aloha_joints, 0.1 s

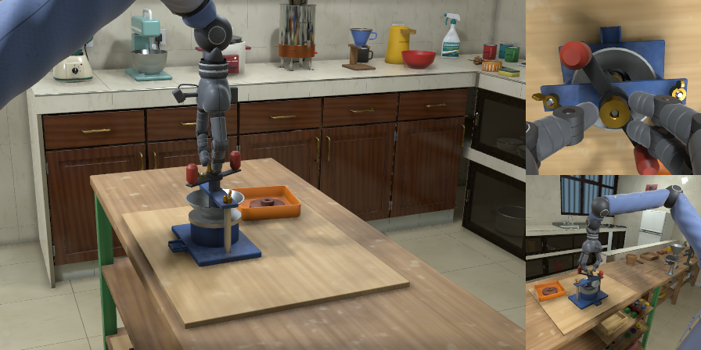R joints 133 22 -117 106 -70 35 90, 711 -47 207, 1 1 -100, 17 99 1, 27, tips 0 -26 177, 15 24 178, -15 25 178. Torso joints 549. Base. Camera 207 -1338 616, 41 86 -30, 90 -43 2
[2.323, 0.381, -2.047, 1.845, -1.219, 0.611, 1.575, 0.18, 0.000, -0.026, 0.177, 0.015, 0.024, 0.178, -0.015, 0.025, 0.178, 0.549, 0.000, 0.000, 0.000]

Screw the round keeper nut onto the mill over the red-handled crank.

[2.349, 0.371, -2.083, 1.848, -1.179, 0.623, 1.189, 0.18, 0.000, -0.026, 0.177, 0.015, 0.024, 0.178, -0.015, 0.024, 0.178, 0.549, 0.000, 0.000, 0.000]
